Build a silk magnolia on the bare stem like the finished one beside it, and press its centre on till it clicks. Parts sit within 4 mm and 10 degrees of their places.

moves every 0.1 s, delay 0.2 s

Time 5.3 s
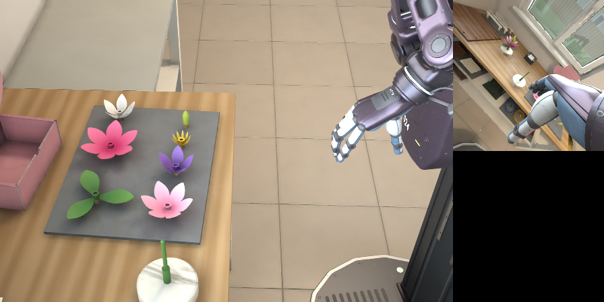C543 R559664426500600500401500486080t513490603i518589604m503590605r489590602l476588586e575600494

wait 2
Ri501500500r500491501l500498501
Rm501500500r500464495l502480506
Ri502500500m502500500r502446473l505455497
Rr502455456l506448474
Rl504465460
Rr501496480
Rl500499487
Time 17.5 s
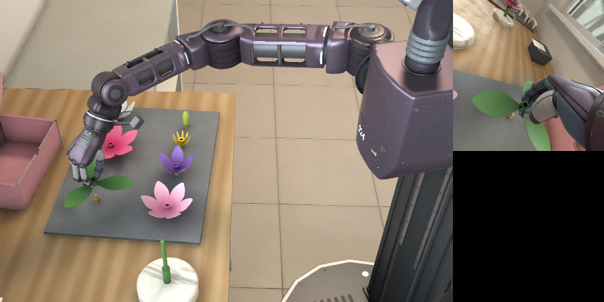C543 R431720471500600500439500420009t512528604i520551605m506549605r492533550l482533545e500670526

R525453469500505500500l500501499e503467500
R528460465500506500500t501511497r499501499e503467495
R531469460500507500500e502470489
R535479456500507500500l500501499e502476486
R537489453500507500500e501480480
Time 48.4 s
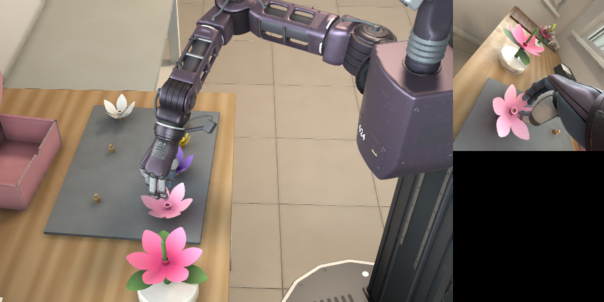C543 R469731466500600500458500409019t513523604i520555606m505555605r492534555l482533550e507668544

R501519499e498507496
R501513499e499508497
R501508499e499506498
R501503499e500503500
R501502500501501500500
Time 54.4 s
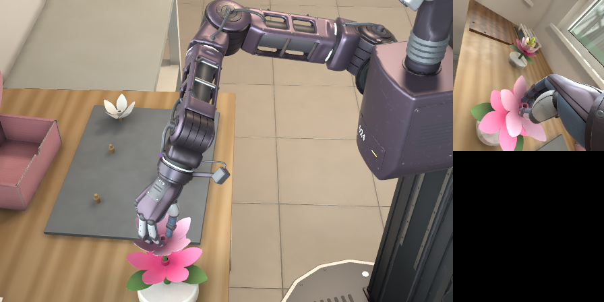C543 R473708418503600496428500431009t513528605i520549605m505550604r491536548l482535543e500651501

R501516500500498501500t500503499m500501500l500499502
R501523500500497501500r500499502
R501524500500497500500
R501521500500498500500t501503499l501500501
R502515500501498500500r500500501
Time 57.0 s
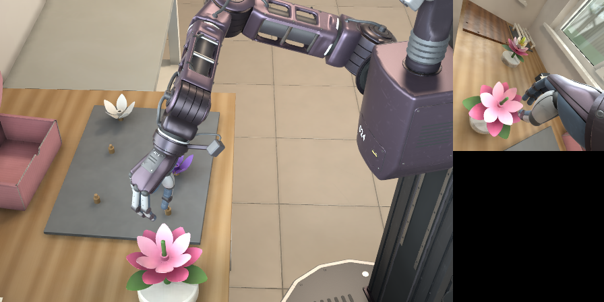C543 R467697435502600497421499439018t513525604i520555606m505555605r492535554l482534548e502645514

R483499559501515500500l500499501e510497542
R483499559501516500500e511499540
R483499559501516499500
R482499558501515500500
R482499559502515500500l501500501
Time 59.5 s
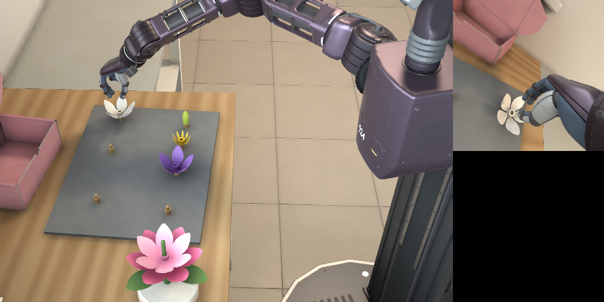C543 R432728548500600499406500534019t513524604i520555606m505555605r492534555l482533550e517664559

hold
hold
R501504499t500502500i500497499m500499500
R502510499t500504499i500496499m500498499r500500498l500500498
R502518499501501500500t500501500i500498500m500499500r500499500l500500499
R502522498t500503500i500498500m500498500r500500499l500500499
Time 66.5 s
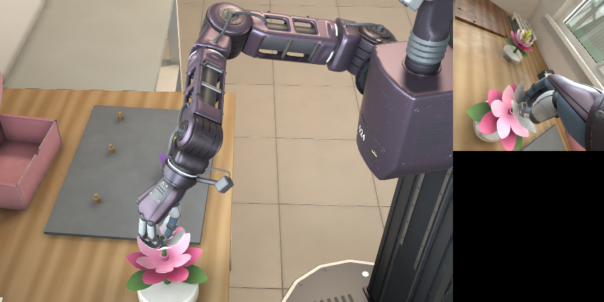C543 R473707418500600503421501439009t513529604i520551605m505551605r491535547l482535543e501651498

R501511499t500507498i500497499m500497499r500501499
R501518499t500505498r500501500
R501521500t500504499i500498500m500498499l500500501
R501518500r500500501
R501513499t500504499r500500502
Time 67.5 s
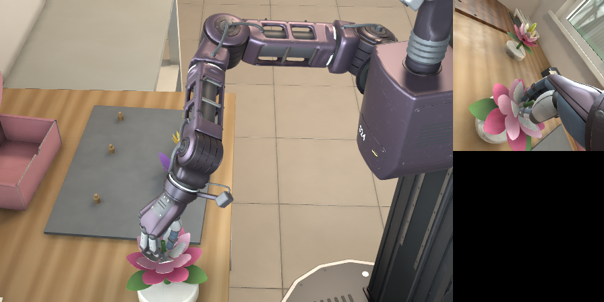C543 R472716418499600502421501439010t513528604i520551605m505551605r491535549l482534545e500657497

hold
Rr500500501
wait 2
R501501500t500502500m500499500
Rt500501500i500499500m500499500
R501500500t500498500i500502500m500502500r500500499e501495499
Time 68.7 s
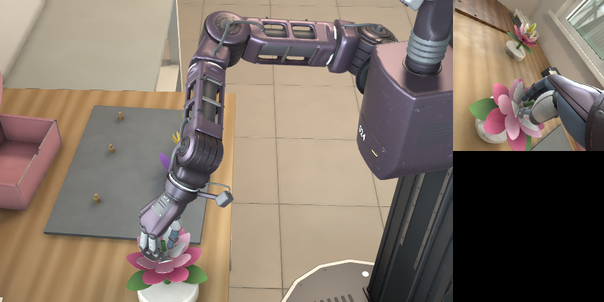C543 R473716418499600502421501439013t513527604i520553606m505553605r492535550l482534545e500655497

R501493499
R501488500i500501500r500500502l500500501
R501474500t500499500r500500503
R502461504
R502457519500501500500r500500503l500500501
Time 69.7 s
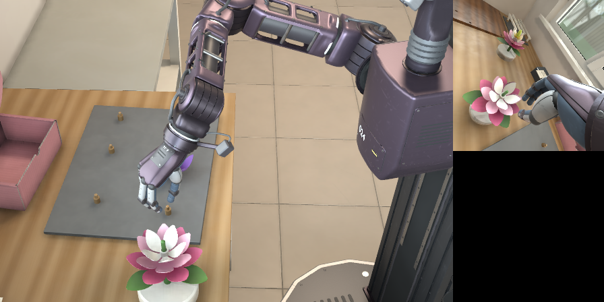C543 R473697439499600502420500440016t513525605i520554606m505554605r492535554l481534548e502644516

R502500562500502499500r500499501l501499502e516504559
R502500563500502499500e521506559
R502500563500502500500
R502501562500502500500
R502502562500502500500
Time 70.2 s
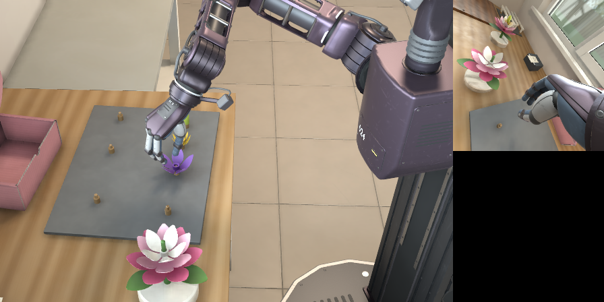C543 R473697466500600501418500443016t513525605i520554606m505554605r492534556l482533550e510646544

R502505562500502499500
R501511561500503499500e535519543
R501517559e536519538
R501524556501502500500
R501530553501502500500
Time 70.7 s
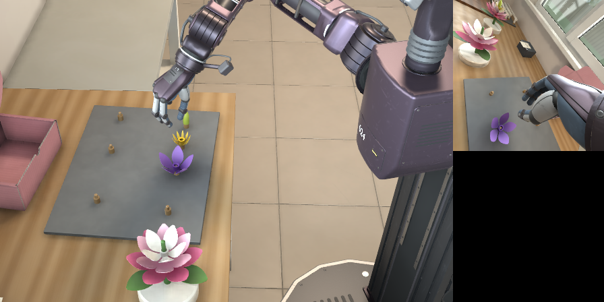C543 R473701496500600500416500446016t513525605i520554606m505554605r492534556l482533550e526655567

R501537548
R501541542500502500500
R501541531
R501538520
R501529509
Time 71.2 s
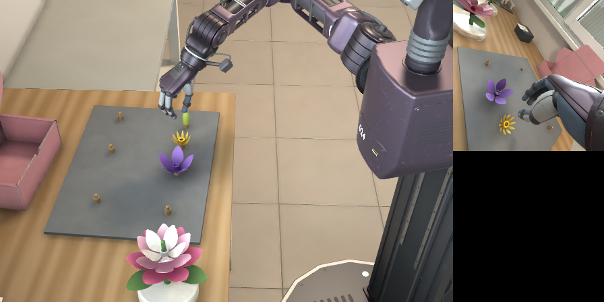C543 R474720519500600500414500448016t513525605i520554606m505554605r492534556l482533550e540666577

R500520503
R500510500
hold
hold
hold
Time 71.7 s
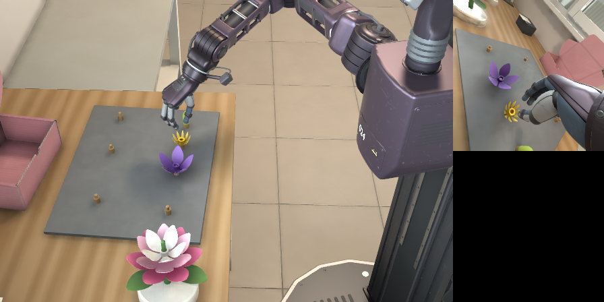C543 R474727520500600500414500448016t513525605i520554606m505554605r492534556l482533550e541668578

hold
Rt500496500i500505501m500497498
Rt500486502i498516502m499488488
Rt500474501i496527501m499483473
Rt500470498i496529497m500488466
Rt500477497i495520496m501494470
Rt500487497i496509497m501500484
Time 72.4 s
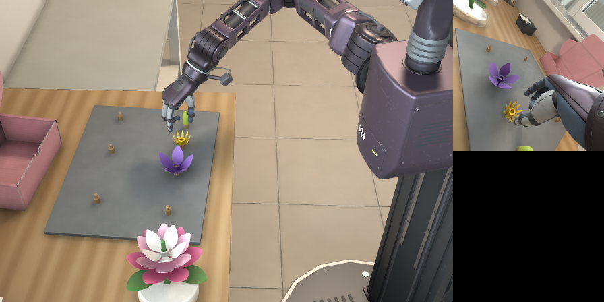C543 R474727520500600500414500448049t512498606i516583606m505537574r492534556l482533550e541668578

Rm500499493
Rm500500498
R501500499t500505501i499495501
R501504499t500511501i500488501
R501510499t500514501
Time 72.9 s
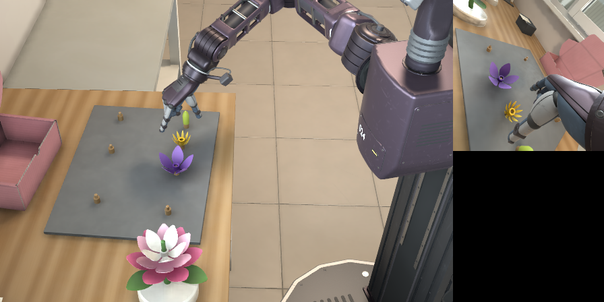C543 R474727520500600500414500448059t512491604i513588604m505536563r492534556l482533550e541668578

R500517499t500512500i500488500
R500522499t500506500i500495500
R500523499t500505500i500494500
R501520499t500505500i500495500m500500499r500500499
R501514499t500503500i500498500r500501500
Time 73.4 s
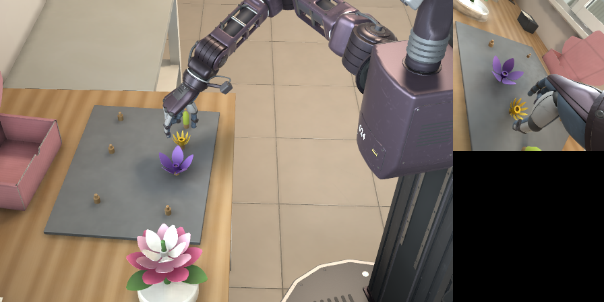C543 R474735520500600500414500448036t513506605i513572605m505536563r492534556l482533550e539670577

R501509499t500503500i500495500r500500499
Rt500499500i500501500r500500501
Rt500499500m500500501
hold
hold
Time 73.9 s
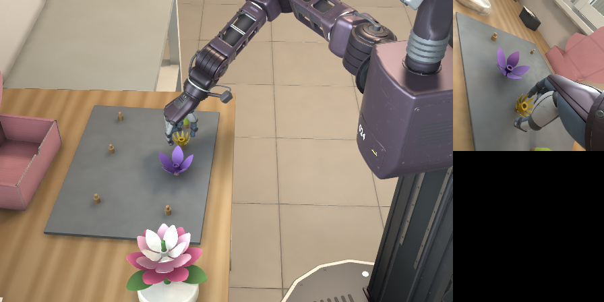C543 R474739520500600500414500448032t512508605i513570605m505536563r492534556l482533550e538670576

hold
Rt500505500i500495500
hold
Ri500495500
Rt500504500i500495500
Rt500504500i500495500
Rt500504500i500495500
Rt500504500i499500500
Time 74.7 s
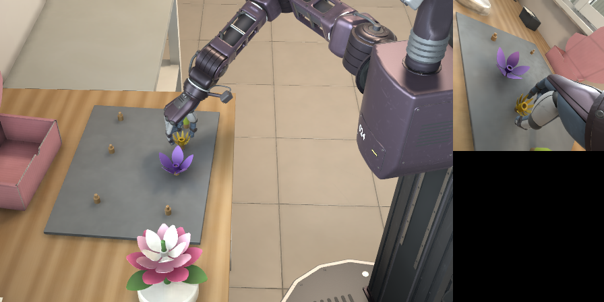C543 R474739520500600500414500448023t513514605i513563605m505536563r492534556l482533550e538670576

Rt500501500i500499500
Rt500504499i500495499m500500498r500500498l500500499
Rt500503499i501494499m500500497l500500498
R500496500t500504499i501494499r500500497
R501490499m500500497l500500498
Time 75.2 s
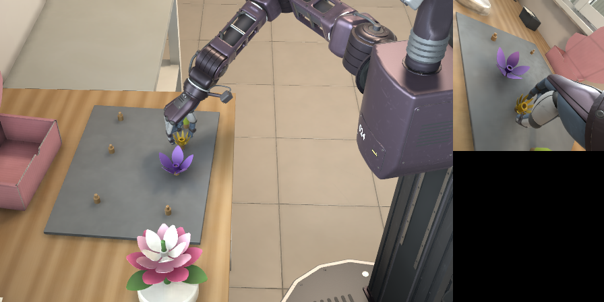C543 R474739520500600500414500448020t513516605i512562605m505537562r492534555l482533549e538670576

R501479498r500500498
R501467494m500500498r500501498
R500457487500499500500e502489500
R501451478500498500500e496484497
R500449469500497500500
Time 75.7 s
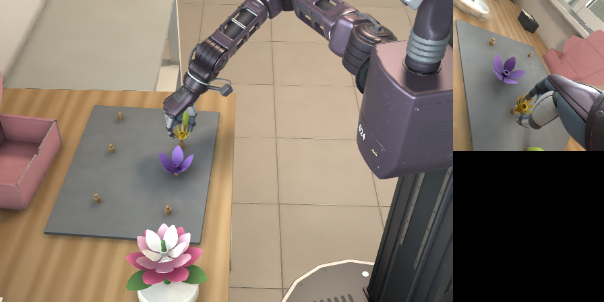C543 R474730519500600500414500448020t513516604i513561605m505537558r492534552l482533547e539668577

R500452462500496500500
R500456456500496500500
R500461453500496500500
R500466449500496500500
R500472446500495500500
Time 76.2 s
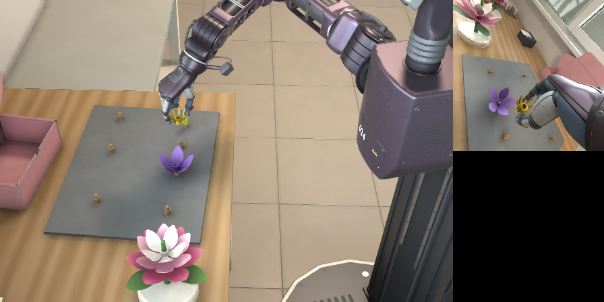C543 R474708503500600500417500444020t513516604i513561605m505537558r492535551l482533547e530659570

R500479442500495500500e468477463
R500486440500495500500e468478457
R500493439500495500500e470482455
R500497439500495500500e472488454
R500499439499495500500e474492451
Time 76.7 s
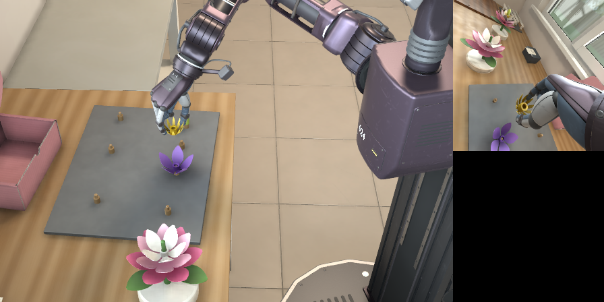C543 R473697474500600501422501437020t513516604i513561605m505537558r492535551l482533547e515648552

R500501438499495500500e477494449
R500502438499495501500e480496448
R500505438500494501500e483500446
R500506440500494501500e486503446
R501509442500495500500e490505448
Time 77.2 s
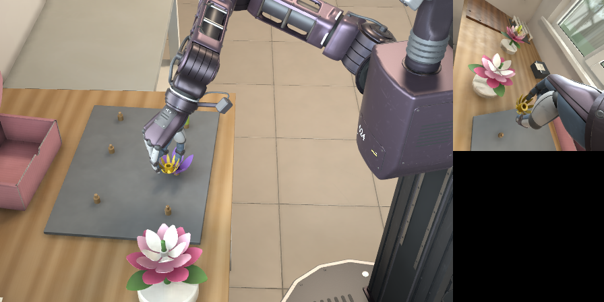C543 R473697448500600500427501431020t513516604i513561605m505537558r492535551l482533547e504645527

R501508447499496500500
R501509454499496500500
R500507465
R501505476500498501500
R501502486
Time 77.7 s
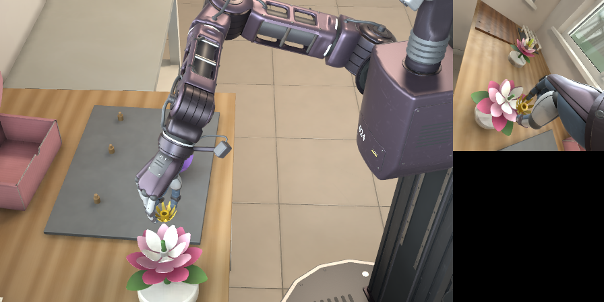C543 R473702421501600500433501425020t513516604i513561605m505537558r492535551l482533547e500649505

R501501494
R501500498t501504500i500496500l500501499
hold
hold
hold
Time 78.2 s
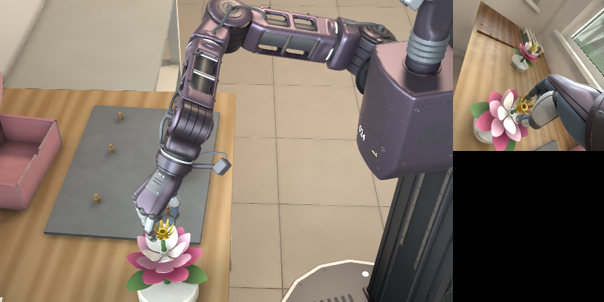C543 R473702418500600500434500425020t513516605i513561605m505537558r492535551l482534546e500650501

R501502500
R500504500499499500500
R500506500
R500506500
R500506499
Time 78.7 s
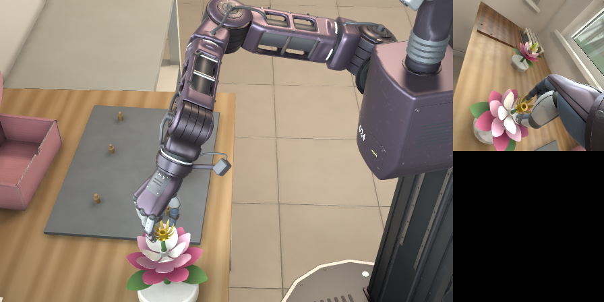C543 R472704418500600500434500425020t513516605i513561606m505537558r492535551l482534546e500651502

R501506499
R501506499500500499500
R502506500
R501506500
R501506500
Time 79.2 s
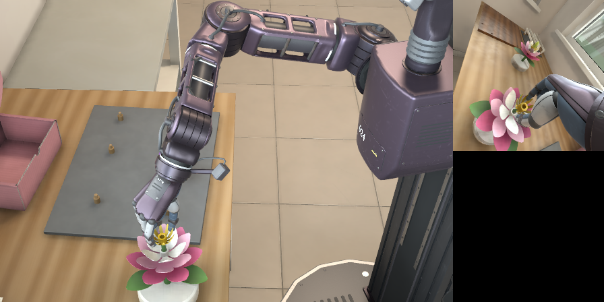C543 R472707418501600499435500424020t513516605i513561606m505537558r492535551l482534546e500653501

R501506499
R501506499
R501506499
R501506500
R502506500
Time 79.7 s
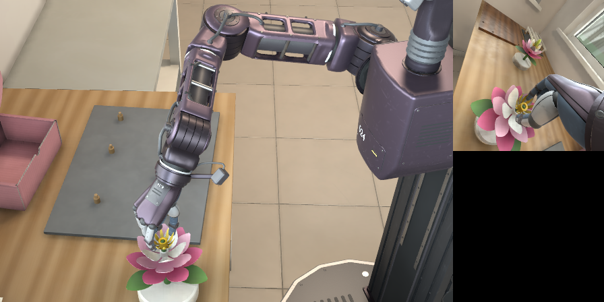C543 R472710418501600499435500424020t513516605i513561606m505537558r492535551l482534546e499655501

R502506500e500500499
hold
R501501499
hold
hold
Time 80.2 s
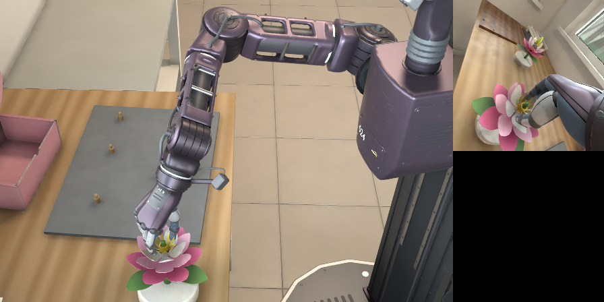C543 R472712418501600499435500424020t513516605i513561606m505537558r492535551l482534546e499655501

Rt499504499
Rt499502500i500498500
Rt500499500i500501500
Rt501497500i500502500
Rt501496500i500504500
Rt500493500i500507500m500500501r500500501l500500501
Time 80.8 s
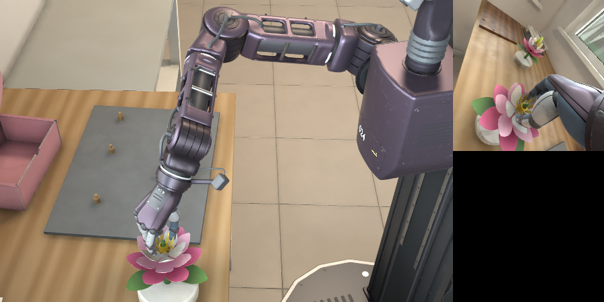C543 R472712418501600499435500424022t513515605i513563606m505537558r492535551l482534546e499655501

Rt500496500m500500503r500500502l500499502
Ri500503500m500500504
Rr500500502l501499502
R501495500r500500502l501499502
R501488500t499500500m500500501l500500501
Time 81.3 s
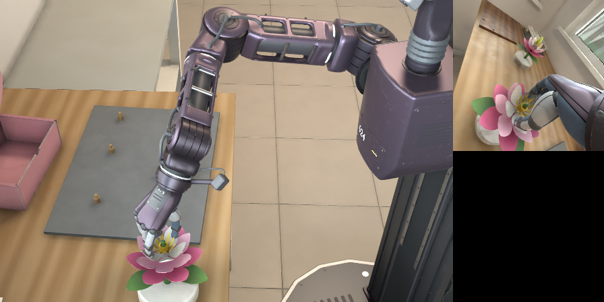C543 R472712418501600499435500424030t513510605i513569606m505536561r492535553l482533548e499655501

R501476503l500500501
R502465508r500499501
R502463523
R502471542e505481542
R503483557
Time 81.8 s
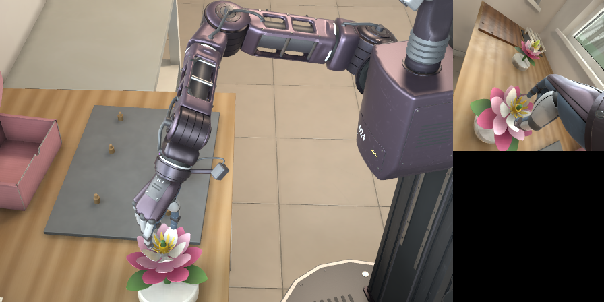C543 R472703420501600499435500424030t512510605i513569606m505536562r492534555l482533550e500649505

R503491563501501500500
R503497563
R503499563
R503500563500500500500e521505559
R503499563
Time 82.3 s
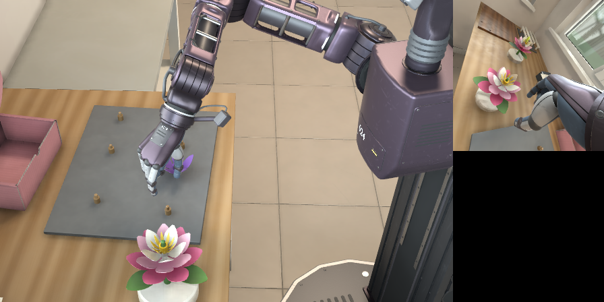C543 R473697450501600500434500425030t512510605i513569606m505536562r492534555l482533550e505647533

R502499564
R503500563501500500500
R502500563
R503500562
R502502562501501500500e538515540
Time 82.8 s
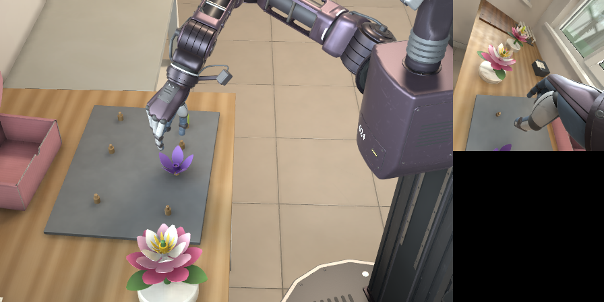C543 R474697481500600499434500425030t512510605i513569606m505536562r492534555l482533550e519653559

R503506563e539515535
R502510562
R502514560
R502519559
R502524558
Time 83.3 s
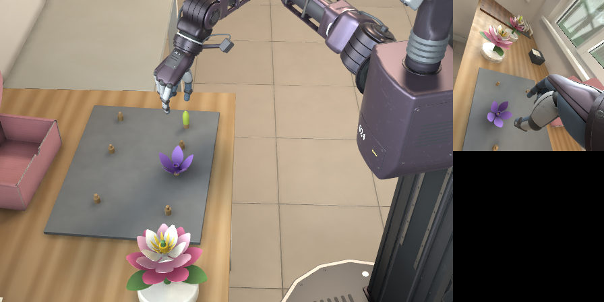C543 R475700510500600500433500426030t512510605i513569606m505536562r492534555l482533550e536661575

R502530554
R501536549
R501539539
R501538527501501501500
R501532516
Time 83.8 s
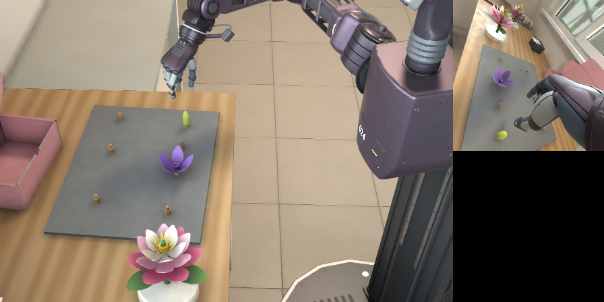C543 R475713534500600500433500426030t512510605i513569606m505536562r492534555l482533550e549669581

R501523507
R500514502
hold
hold
hold
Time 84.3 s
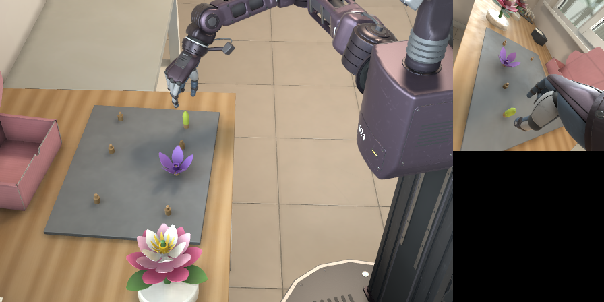C543 R475725540499600500433500426030t512510605i513569606m505536562r492534555l482533550e551671582

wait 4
R501504498t500505500i500493500
R501510498i500490500
R501518498500500499500i500495500
R501523499t500504500i500495500
R501524499t500504500
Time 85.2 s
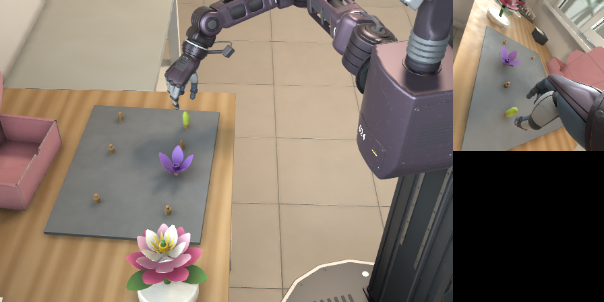C543 R475728540499600500433500426023t512514605i513562606m505536562r492534555l482533550e550671582

R501521499t500504500
R500515499i500497499
R500509499t500502500i500500499
hold
R501501499t500501500i500501500
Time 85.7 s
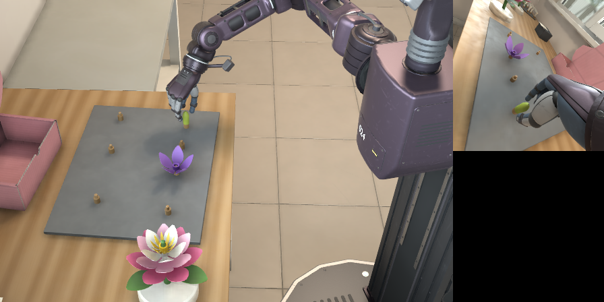C543 R475737540500600500433500426016t513519605i513558605m505536562r492534555l482533550e548672581

hold
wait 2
Rt500506500i500496500
hold
Rt500506500i500496500
Rt500505500i500496500
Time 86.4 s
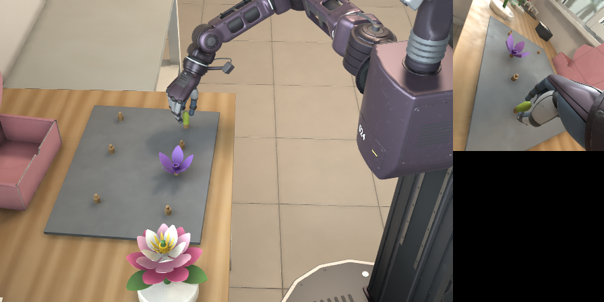C543 R475738540500600500433500426011t513523605i513556605m505536562r492534555l482533550e548672581

Rt500505500i500496500
Rt500505500i500496500
Rt500502499i500498499
Rt501506498i501494498m500500499r500500499l500500499
R500499499t500508497i501493498m500500497r500500497l500500498
R500493499i501493498l501500498
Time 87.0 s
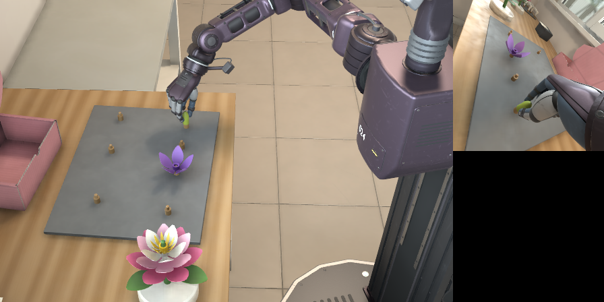C543 R476738540500600500433500426005t513527605i513553605m505536562r492534555l482533550e548672581

R500484498m500500497l501500498
R500470495t501507498m500500497r500500498l501500498
R500458489i501493498r500500498
R500451480
R500449469m500500497r500500498l500500498
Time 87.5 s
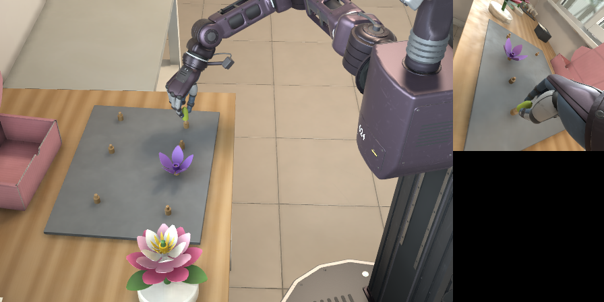C543 R475728538500600500432500426004t513528604i513553605m505537558r492533552l483533546e549671581

R499453459
R499458453e479485490
R499464448e474481487
R499467445m500501499r499501499l500501499e471477484
R499473442e468478480
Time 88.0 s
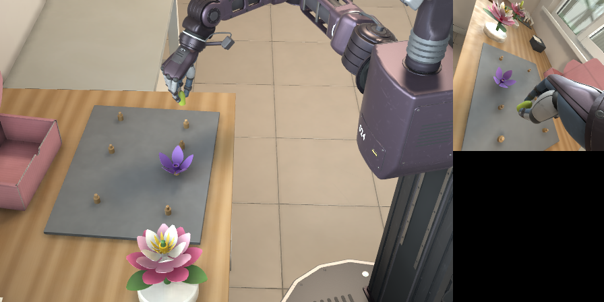C543 R475708522500600501432500426004t513528604i513553605m505537555r492533550l483533545e542665578

R499478440
R500485438
R500490437499500500500r500501499l500501500
R499494437
R499497437
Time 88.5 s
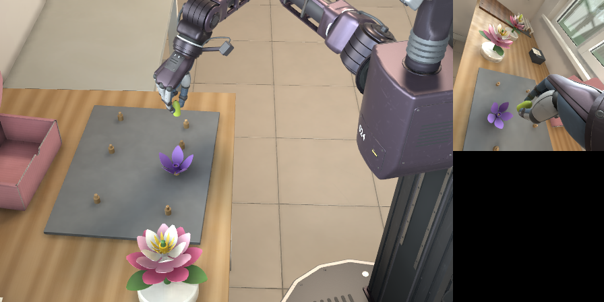C543 R474698495500600501432501426005t513528604i513553605m505538554r491534549l482534544e525655565

R499499436e467484454
R500500436e470485451
R500501436e473487448
R499502437e476492446
R499503437e479495444
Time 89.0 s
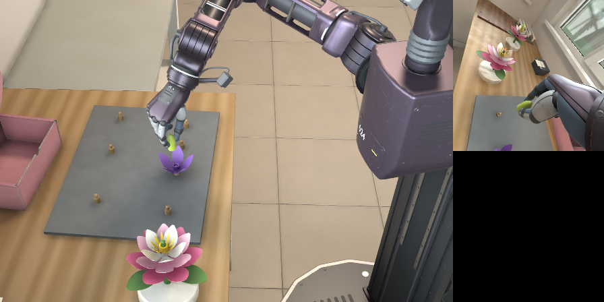C543 R474697461501600500433501426005t513528604i513553605m505538554r491535548l482535544e509648543

R499504437e483498443
R500506438e487500443
R500506440500501501500
R500506447
R500506455
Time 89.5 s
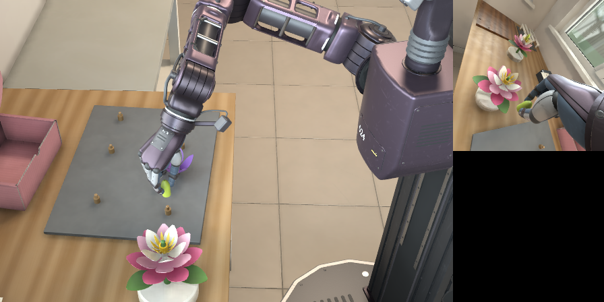C543 R473699435501600500432501426005t513528604i513553605m505538554r491535548l482535544e501646515

R500504468
R501503479
R501501490
hold
hold
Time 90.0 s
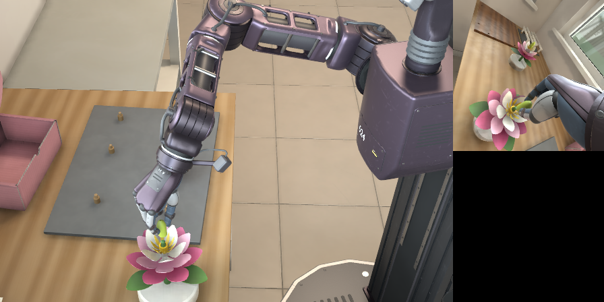C543 R473701418500600501432501427005t513528604i513553605m505538554r491535548l482535544e501649500

R501499500
hold
hold
hold
R502499501
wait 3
